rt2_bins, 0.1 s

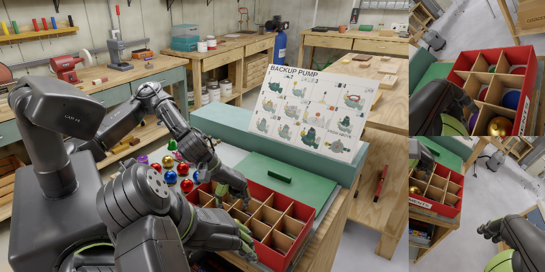R 218 -260 1124, 0 0 -100, 100 0 0, 96, tips 15 -12 123, 21 106 124, 4 106 125, -13 107 122, -28 104 102. L 414 -47 972, -3 -6 -100, -92 40 0, 30, tips 15 -16 124, 15 -77 126, 6 -43 72, -9 -40 64, -22 -40 55. Base. Camera 72 -526 1531, 41 77 -48, 87 -49 -3

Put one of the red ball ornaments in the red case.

0 128 128 128 128 128 128 0 128 128 128 128 128 128 128 128 128 128 128 128 128 128 128 126 144 133 128 128 128 174 128 128 128 128 128 128 128 128 128 128 128 129 128 128 129 128 128 128
